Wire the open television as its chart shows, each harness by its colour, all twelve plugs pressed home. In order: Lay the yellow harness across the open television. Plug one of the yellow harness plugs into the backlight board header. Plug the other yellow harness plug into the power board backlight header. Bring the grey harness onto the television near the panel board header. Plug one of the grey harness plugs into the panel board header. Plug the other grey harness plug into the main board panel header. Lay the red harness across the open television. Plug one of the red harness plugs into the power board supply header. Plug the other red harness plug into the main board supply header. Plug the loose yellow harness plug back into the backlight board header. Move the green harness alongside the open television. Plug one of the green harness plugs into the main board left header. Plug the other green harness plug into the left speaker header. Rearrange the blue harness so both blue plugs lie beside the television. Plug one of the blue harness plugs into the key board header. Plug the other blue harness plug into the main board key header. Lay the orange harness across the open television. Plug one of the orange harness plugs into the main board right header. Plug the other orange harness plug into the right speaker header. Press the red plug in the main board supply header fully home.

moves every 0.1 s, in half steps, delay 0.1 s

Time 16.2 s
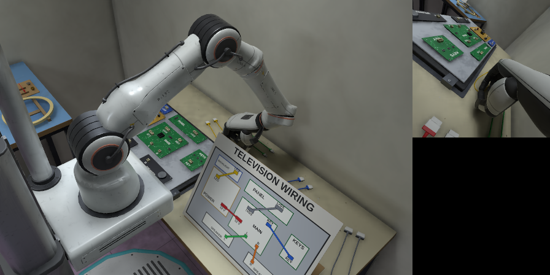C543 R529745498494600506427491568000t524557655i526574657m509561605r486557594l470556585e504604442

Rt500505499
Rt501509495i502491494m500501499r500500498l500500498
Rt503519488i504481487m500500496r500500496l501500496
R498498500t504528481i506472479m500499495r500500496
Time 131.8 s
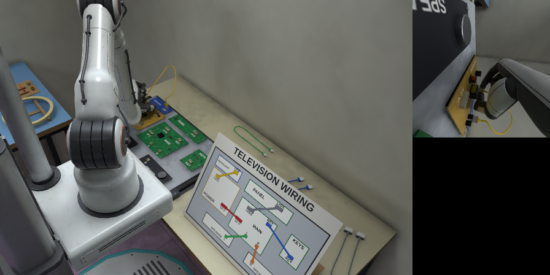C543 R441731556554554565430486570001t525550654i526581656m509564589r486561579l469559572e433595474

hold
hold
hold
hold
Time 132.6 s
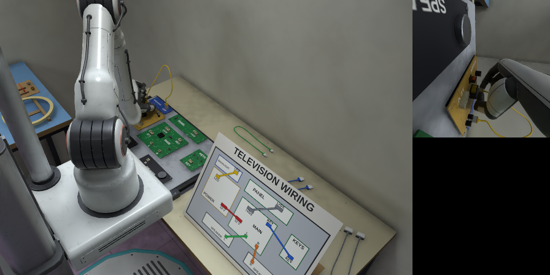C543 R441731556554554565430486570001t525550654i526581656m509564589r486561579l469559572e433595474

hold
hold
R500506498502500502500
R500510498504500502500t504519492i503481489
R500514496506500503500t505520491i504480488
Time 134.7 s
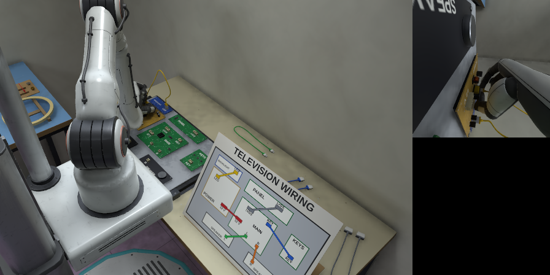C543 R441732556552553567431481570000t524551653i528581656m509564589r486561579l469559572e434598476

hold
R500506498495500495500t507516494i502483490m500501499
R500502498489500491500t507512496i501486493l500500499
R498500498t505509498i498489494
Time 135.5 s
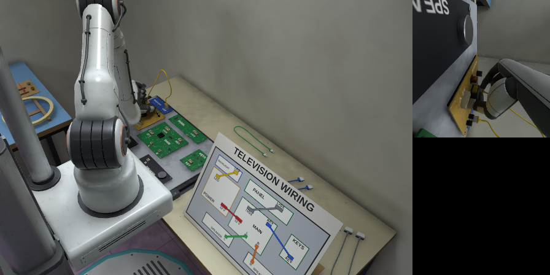C543 R441732556555554564430488571002t526549655i526581656m509565589r486561579l469559572e433595474

Rt501506498i501496498
Rt500505498
hold
Rt500504498i500497498
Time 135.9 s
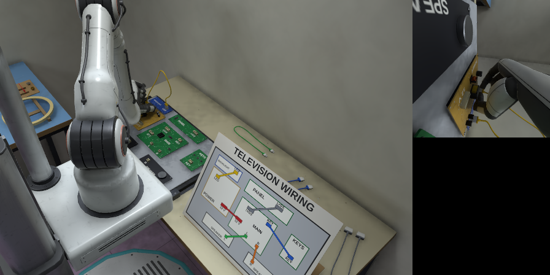C543 R441732556555554564430488570003t526549655i526581657m509565589r486561579l469559572e433595474

Rt500501500i500499500
Rt501500500i500501500
Rt500499500i500501500
Rt501498500i500502500
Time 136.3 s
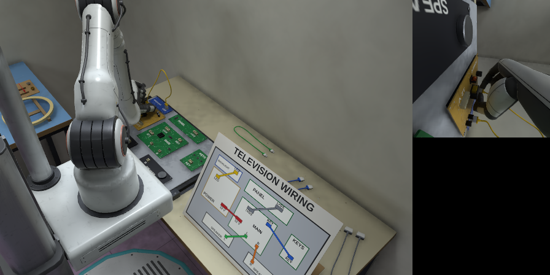C543 R441732556555554564430488570005t526548655i526583657m509565589r486561579l469559572e433595474

R502500498t501498500i500502500
Rt501498500i500502500
hold
Rt499501500i500502500m500498507r500498506l501498505
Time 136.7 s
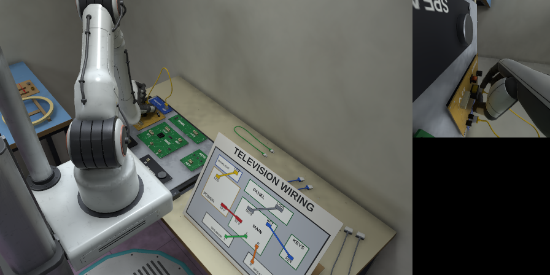C543 R441732556555554564430488570008t527545655i526585657m509565589r486561579l469559572e433595474

Rt498501500m500499508r500498505l500498504
Rm499499508r500497509l501497508
Rm499500508r500500506l501499504
R500492498499504496500i499500500m500499508r500501505
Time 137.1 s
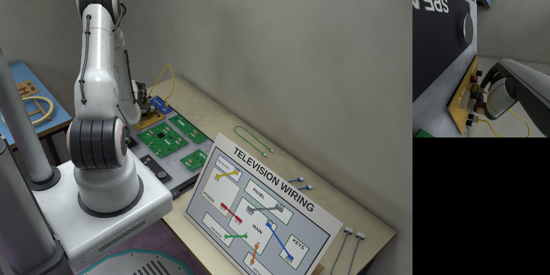C543 R441732556555554564430488570007t525546655i526587657m509563597r486558587l469556579e433595474

R498484500495510489500m500498505r500500503l500500502
R496478498494514485500m500500503r500500503
R496478498494514485500m500500502r500499502l500500502
R498484498497510490500r500499502l501500502
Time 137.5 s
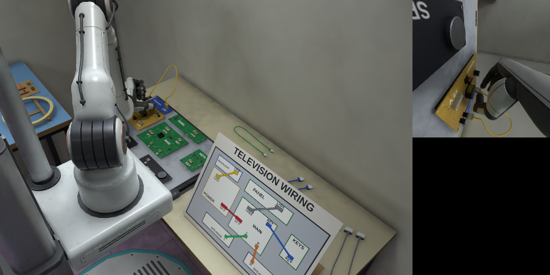C543 R441728556565551557436497577007t525546655i525587657m509562604r486559592l469556581e427591471

R498492498499504496500l501500502
Rr500499501l501500502
Rr500499501l500499502
hold
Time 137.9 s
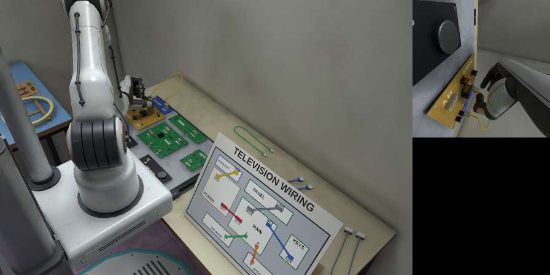C543 R441727556567550555437499578006t525546655i525587657m509561605r486557594l470556584e426591470

hold
R506500499t500504499i501495499
R508502501t500505499i501494499
R506502501
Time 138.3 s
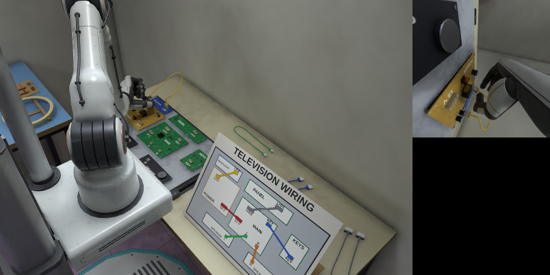C543 R442728556567550555437499578002t525549655i526583656m509561605r486557594l469555585e426591471

Rt499503500i500495500
Rt499502500i500496500
Rt500503500i501495500
Rt500504500i500501500
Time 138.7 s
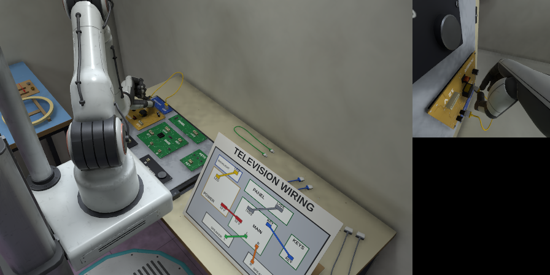C543 R442728556567550555437498578000t524552655i526579657m509561605r486557594l469555585e426591471

Rt500504500i500501500
Rt500505500
Rt501505500
Rt501505499
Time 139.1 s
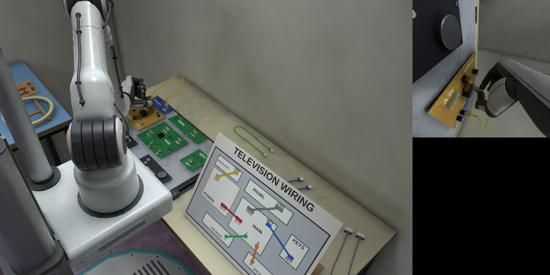C543 R442728556567550555437499578000t523555656i526581657m509562605r486557594l469555585e426591471

Rt501506499
Rt501506499
Rt501506499
Rt501502498i500498499
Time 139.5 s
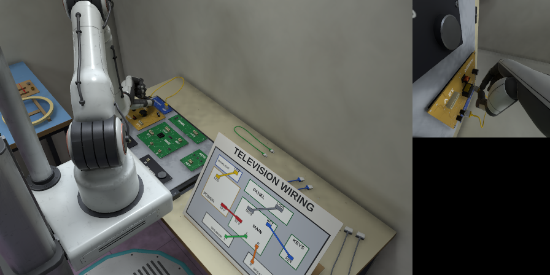C543 R442728556567550555437499578000t523559656i526582658m509562605r486557594l469555585e426591471

Rt503509494i502490495m500500498r500500498l501501498
Rt504517489i503482490m500499495r500500496l501501496
Rt505523486i505478487r500500496
Rt504521488i504480488m500500495r500500496l501501496
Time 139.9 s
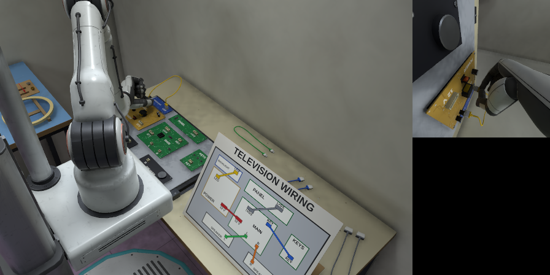C543 R442727556567550555437498578000t524561654i526578656m509561601r486557590l470556581e426591471

Rm500500495r500500496l501501496
Rr500500496
Rm500500496r500501496l500501497
Rm500500496r499501496l500501497
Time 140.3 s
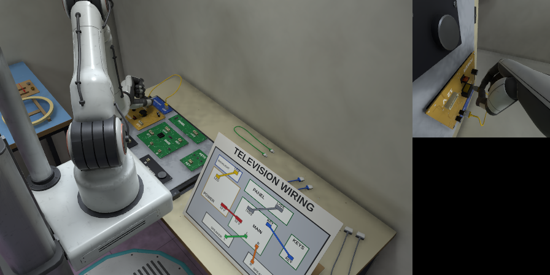C543 R442727556567550555437498578000t524562654i527578656m509561596r486557586l470557577e426591471

Rm500500496r499501496l500501497
Rm500501496r499501496l500501497
hold
Rm500502498r500502498l500501498
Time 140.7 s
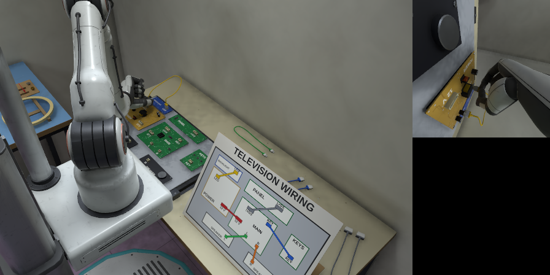C543 R442727556567550555437498578000t524562654i527578656m509563590r486559580l469559573e426591471

Rm500502498
Rr500502499
Rr499502499
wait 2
R502498498
R504494499
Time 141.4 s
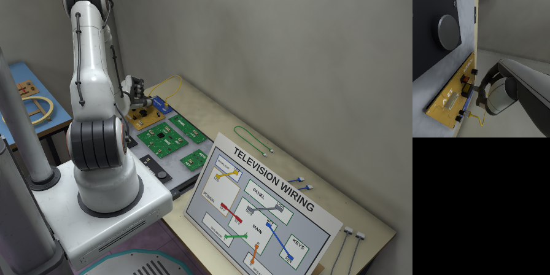C543 R442727556567550555437498578000t524562654i527578656m509564589r485561579l469559572e426591471

R504488499
R504484500t503516490i502483490r500501499
R504482500t503514492i502486492
R502482500
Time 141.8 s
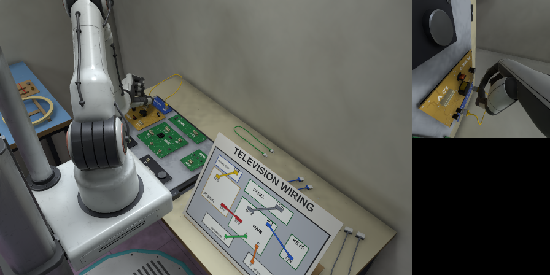C543 R443725556567550555437499578000t527561654i531578656m509564589r485561579l469559572e427589469

Rt500511494i498490494m500500499
R500496498t501509495i500491495
hold
Rm500500501
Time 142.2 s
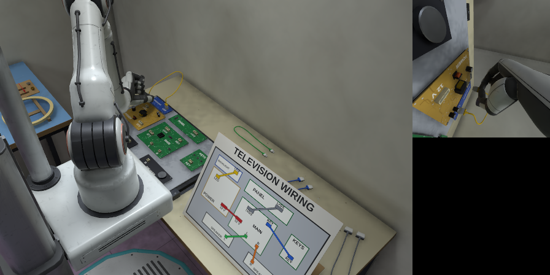C543 R443723557567550555437499578000t524561654i526578657m509564588r486561579l469559572e427588468

hold
hold
hold
hold
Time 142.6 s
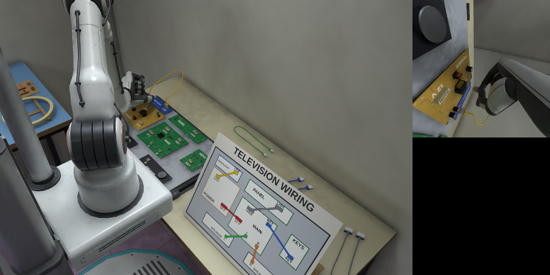C543 R443723557567550555437499578000t523561654i526578657m509564589r486561579l469559572e427588468

hold
R502492500500502502500
R506486503501504504500
R513478508502512512500
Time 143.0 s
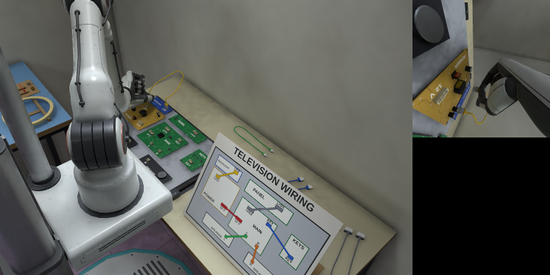C543 R443722557567551554438497579000t523561654i526578657m509564589r486561579l469559572e428587467

R523476513505522523500
R532476520510534533500t503511494i502489494
R539480525513542538500
R541484525513544542500
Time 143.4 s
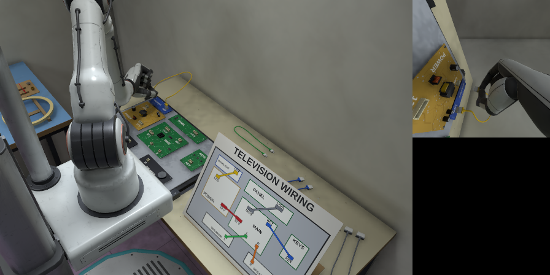C543 R449718560565561544457482588000t523561654i526578657m509564589r486561579l469559572e429585465

R541486523515546542500t503513493i503487493
R541488523517548542500t503515491i503485491
R542494521517548542500t503517490i503483490
R542498519517546540500t504519489i504481489
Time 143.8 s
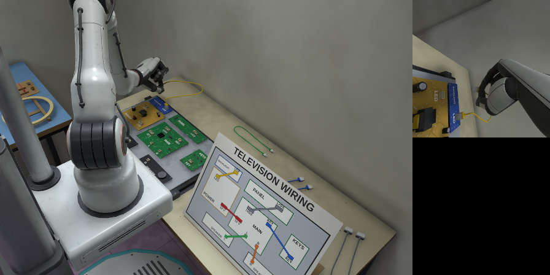C543 R458717566553580529504463593000t524561654i527578657m509564589r486561579l469559572e432584465

R540500517517548540500t504521487i504480487
R540506515515548538500i503480487
R543510513515550538500
R541516511515550538500
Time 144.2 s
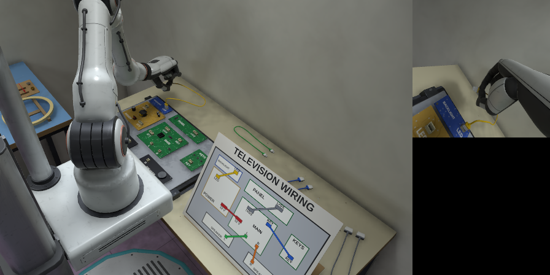C543 R466719570535591523548461578000t524562655i526578657m509564589r486561579l469559572e435587468

R539520509515550538500
R537526507514550536500
R536528504512550536500
R536530504510552535500
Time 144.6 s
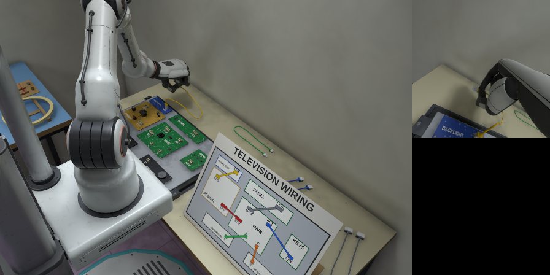C543 R474725572515596524583475549000t523562655i526578657m509564589r486561579l469559572e438591471

R534532504510552535500
R528532503508546531500
R522534501507540527500
R515538494504526517500
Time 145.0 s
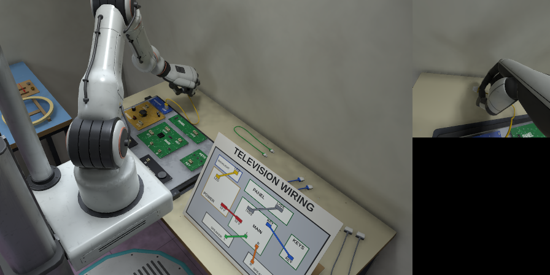C543 R480733573500596528599496515000t523562655i526578657m509564589r486561579l469559572e443597476

R507540489503514508500
R503534488t504520488i504481489
R501522490t503516491i503485491m500501499r500501499l500501499
R501510492500500500500t503511494i502489494m500501498r500501498
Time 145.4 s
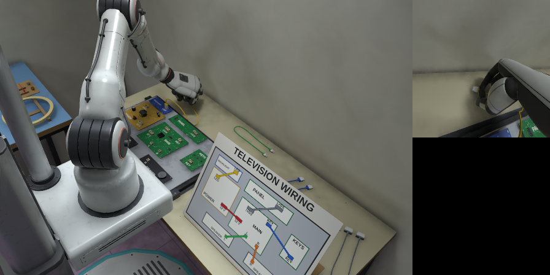C543 R481741572497596529600500508000t523562655i526578657m509564589r486562579l469560572e444602478

Rt503510495i502490495r500501499
Rm500499500l501499501
Rt503510494r500500501
Rt503511494
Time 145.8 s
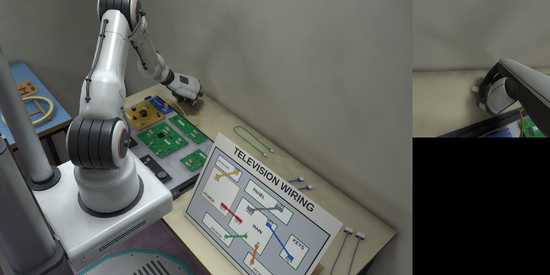C543 R481741572497596529600500508000t523561655i526578657m509564588r486562579l469559572e444602479

Rm500500501
hold
R498496498
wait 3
R502500498
R504502500
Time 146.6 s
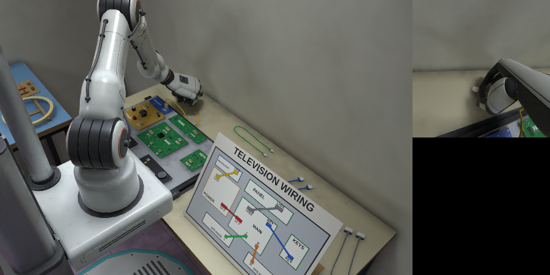C543 R481741572497596529600500508000t523561655i526578657m509564589r486562579l469559572e444602479

R506504501
R506504501
R506504501
R502504502
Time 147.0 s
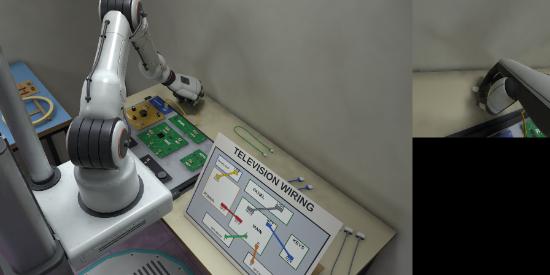C543 R482743572497596529600500508000t523561655i526578657m509564589r486562579l469559572e445603479

R500504500
R500502500
R500502498
R500504498
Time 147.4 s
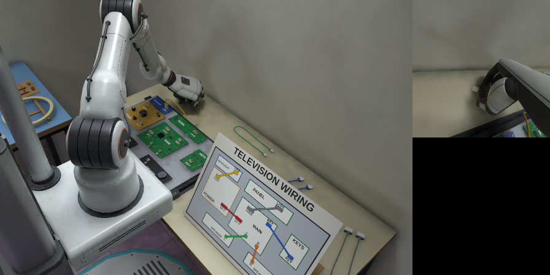C543 R482744573497596529600500508000t523561655i526578657m509564589r486562579l469559572e445604480

R500498498
R498496498t503513493i502487493
hold
hold
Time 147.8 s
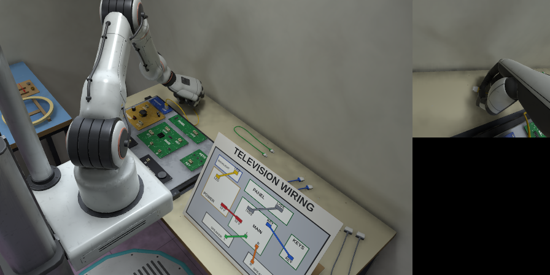C543 R482744573497596529600500508000t523561655i526578657m509564589r486562579l469559572e445604480

hold
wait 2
R500496496t503509494i502490494m500499502r500499501l501499502
Rt502497498i501500497m500500503r499500504l502497504
Rt501485501i499510499m500496510r500497511l502496508
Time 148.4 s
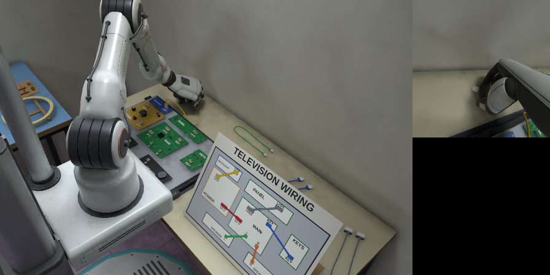C543 R482744573497596529600500508000t523560654i526578656m509563590r486561581l469558574e445604480

Rt501482502i498513500m500499509r500496511l501498506
Rt500485501r500497508l500499503
R500496498502500500500m499501508r500499504l500500502
R500490498510498501500t500498499r500500503l500500502
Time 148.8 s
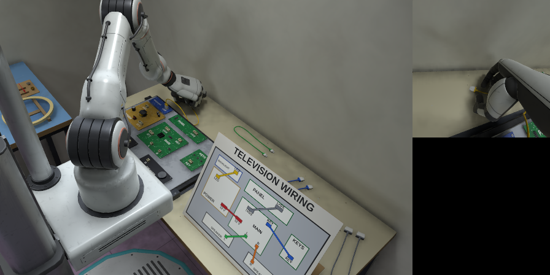C543 R482744573497596529600500508012t524543655i524591657m509562601r486557592l469555580e445604480

R500482496518494502500t500500499r500500502l501500502
R503480494522492503500i500499500l501500503
R505484493524490503500
R505494493524490503500l500500502
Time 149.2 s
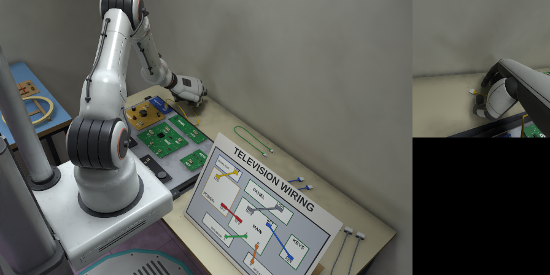C543 R483740573494590543599500514013t524542654i524591657m509561605r486557594l470555584e447599477

R503500492524492503500
R501500494516494502500
hold
hold
